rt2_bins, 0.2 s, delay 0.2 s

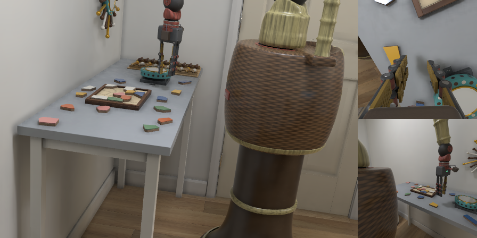R 385 -329 88, 1 1 -100, 82 -57 1, 39. Base. Camera 601 1467 457, -15 -94 -30, -99 13 10

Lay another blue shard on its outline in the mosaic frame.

0 107 99 131 127 129 116 180 128 128 128
